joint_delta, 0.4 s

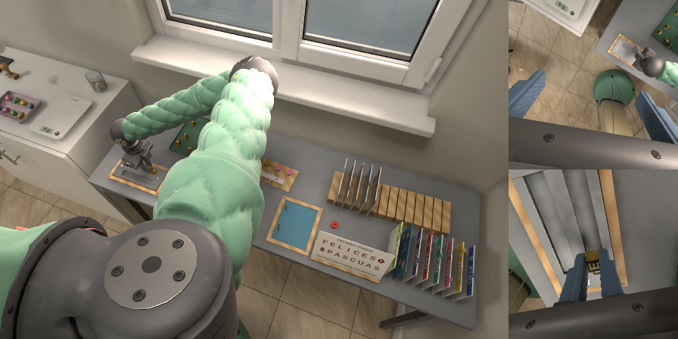R joints 72 8 -117 87 70 -61 18, 627 152 811, 0 -1 -100, 95 -31 0, 15. L joints 114 69 -100 112 102 -98 44, 678 426 1416, 0 0 -100, 0 -100 0, 110. Torso joints 915. Base. Camera 46 -337 1783, 51 7 -85, 7 -100 -4

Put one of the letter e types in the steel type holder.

R491496492485496511496485 B500500500
